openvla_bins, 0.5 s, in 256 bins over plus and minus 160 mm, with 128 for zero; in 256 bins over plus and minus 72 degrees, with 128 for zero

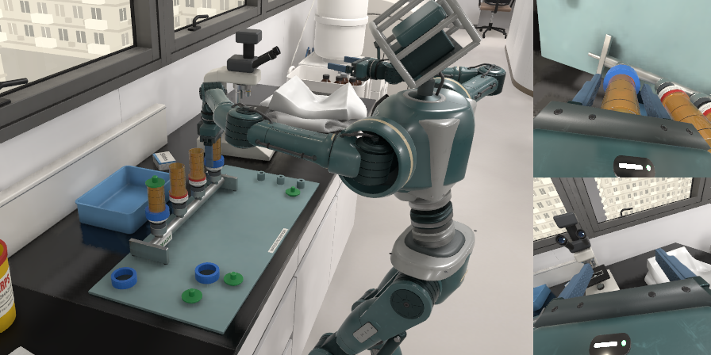R 259 -409 1860, -81 -28 51, 58 -36 73, 110. L -162 -61 1605, -3 89 46, -22 45 -87, 71. Base. Camera 1662, 3 -89 -45

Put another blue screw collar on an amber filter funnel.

128 128 128 128 128 128 255 129 100 114 128 128 128 164 128 128 128
